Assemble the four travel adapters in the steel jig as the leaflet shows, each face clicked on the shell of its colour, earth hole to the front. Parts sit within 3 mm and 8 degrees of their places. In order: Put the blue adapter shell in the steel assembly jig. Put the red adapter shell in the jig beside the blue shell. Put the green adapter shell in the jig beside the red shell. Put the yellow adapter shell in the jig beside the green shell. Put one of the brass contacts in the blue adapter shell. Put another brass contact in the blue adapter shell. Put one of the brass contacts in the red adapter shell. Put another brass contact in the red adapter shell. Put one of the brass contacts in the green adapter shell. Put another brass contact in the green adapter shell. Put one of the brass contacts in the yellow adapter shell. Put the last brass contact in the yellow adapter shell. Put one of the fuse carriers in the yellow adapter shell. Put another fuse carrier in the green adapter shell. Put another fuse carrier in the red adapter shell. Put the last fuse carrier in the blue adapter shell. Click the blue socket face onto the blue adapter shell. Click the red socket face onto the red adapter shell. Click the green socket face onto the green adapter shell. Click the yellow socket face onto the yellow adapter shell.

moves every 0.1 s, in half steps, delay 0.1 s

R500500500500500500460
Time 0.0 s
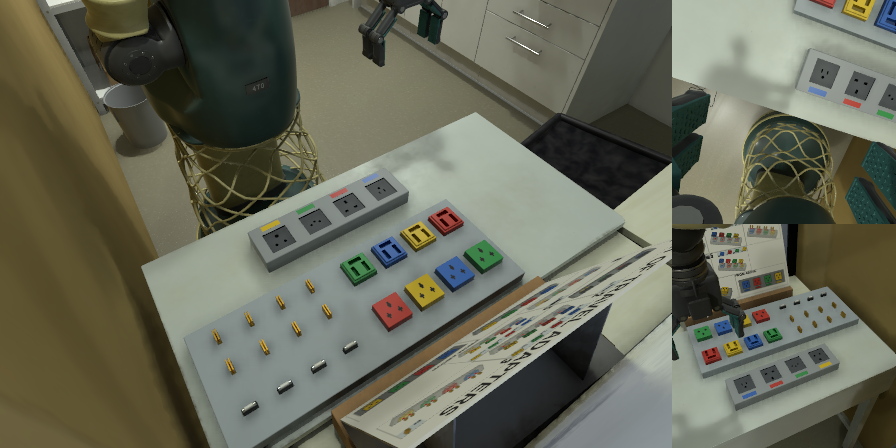C550 R529593429501600500416501446112e422484451

R499506492500510500460e502502491
R497514478500524500460e501504478
R496526462500534500467e503508460
R492534450500538500500e503512442
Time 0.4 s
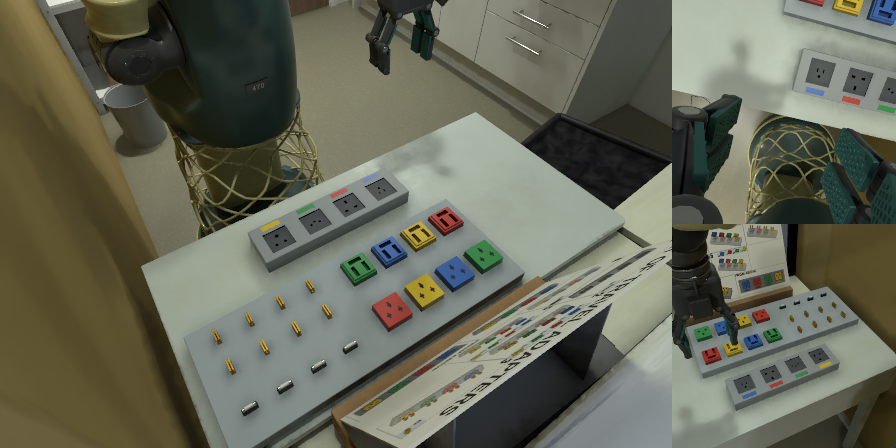C550 R528595425501600500410501457069e422484449

R490540443500538500500e503514435
R490540440500538500500e508514456
R491540441500540500500e519510484
R491540441499540502500e525508496
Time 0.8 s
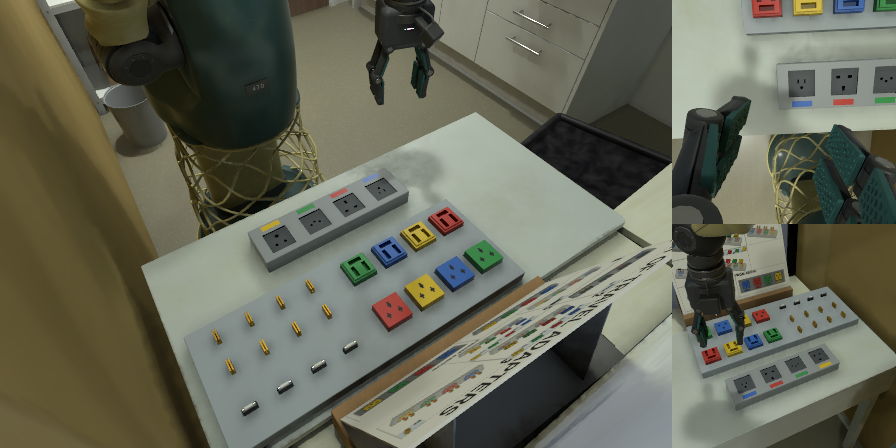C550 R526604413501600500401501484064e423487437

R491542441497538500500
R491542438498538499500
R491540441498538499500
R491540441500540500500
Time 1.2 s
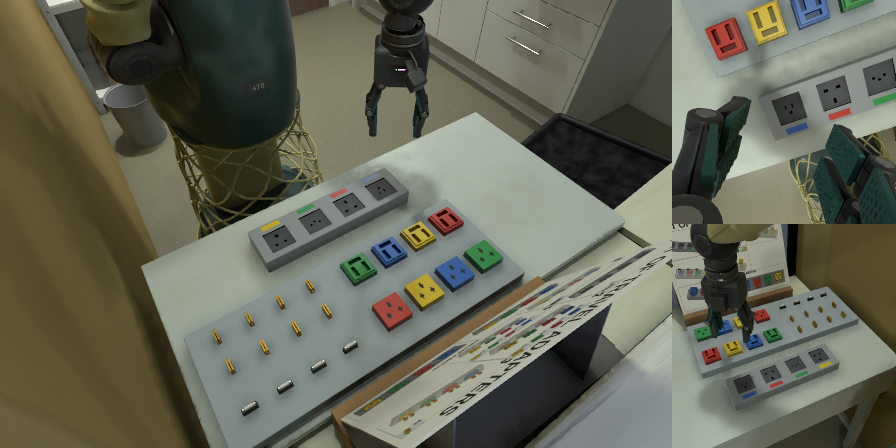C550 R524613400501600500401501514064e429489436

R491540441500540500500
R492540440497538500500
R491542441497538500500
R491542441499538502500
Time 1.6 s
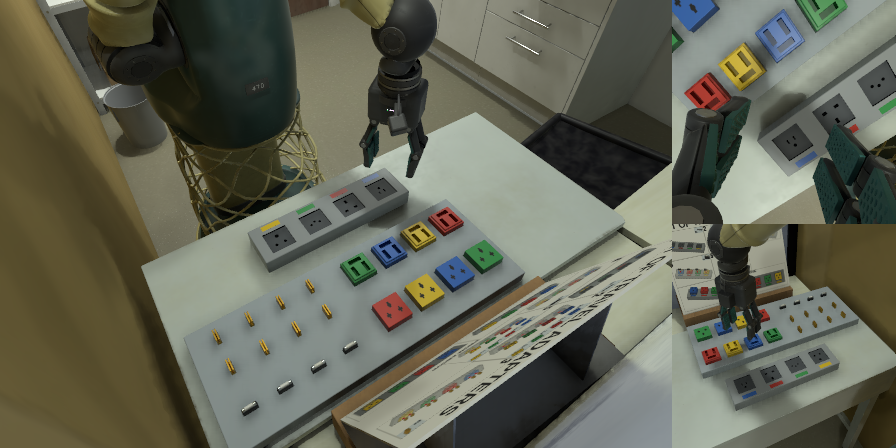C550 R522622387500600500409500542064e436493434

R492544444500538500500e531524478
R492548444498540499500e533524479
R491552451498538499500e537526483
R495554459497538500500e541528485
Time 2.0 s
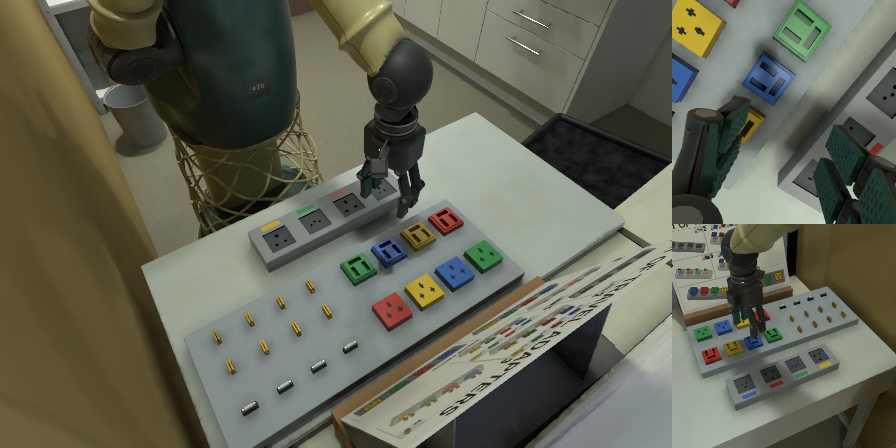C550 R520632374500600500426500567064e444498429

R495552469499538502500e535526483
R496544482500536500500e521520481
R498528493498526499500e509512484
hold
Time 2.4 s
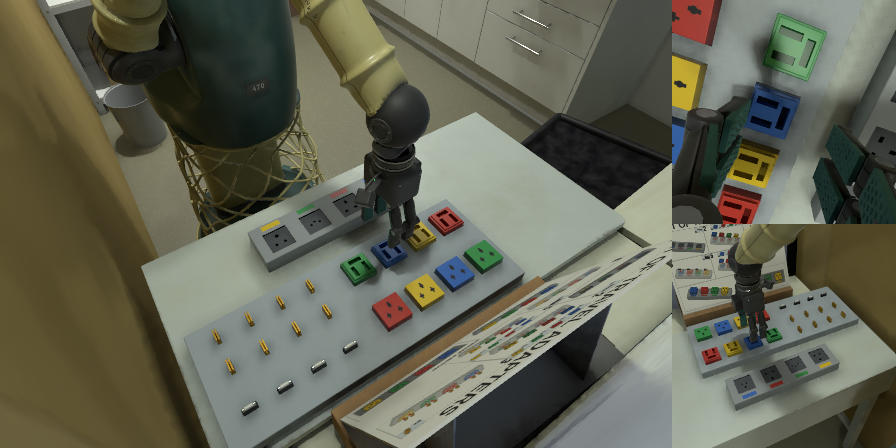C550 R519643369500600501447499585064e451503425

hold
R502498501500500500500
hold
R501504498
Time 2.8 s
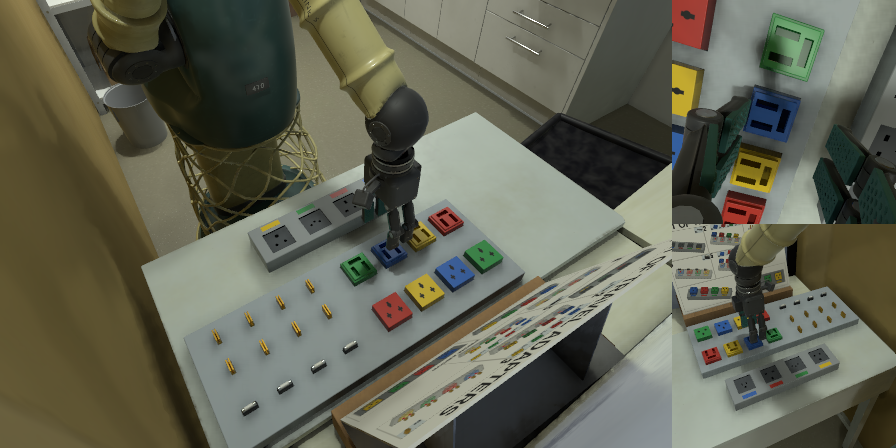C550 R519643369500600500449500586064e451504424

R504520495
R506538489
R508546486
R510544487500502500500
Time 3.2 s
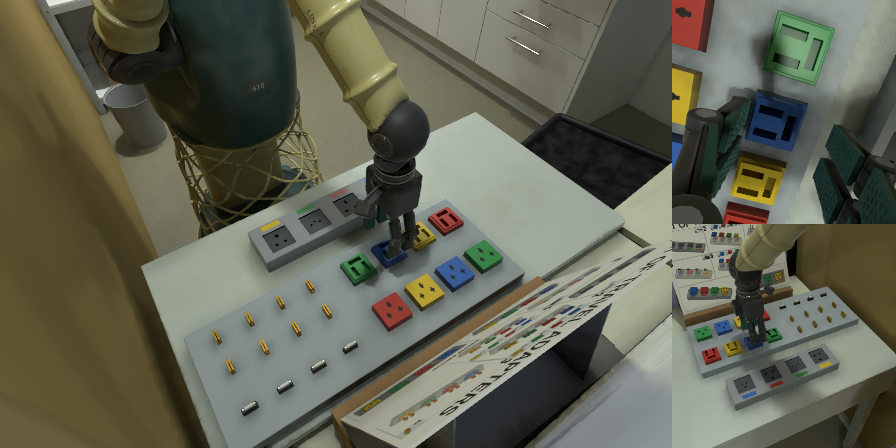C550 R520649367500600500449500586064e453506422

R505536494
R500528500
R499518502
R500512500
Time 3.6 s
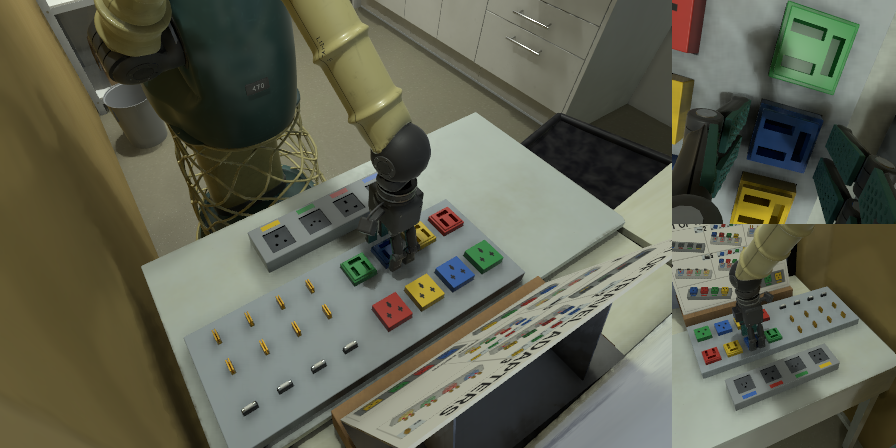C550 R521656366500600500450500586064e457511419

hold
hold
R499498502500500500460
R499500502500500500460
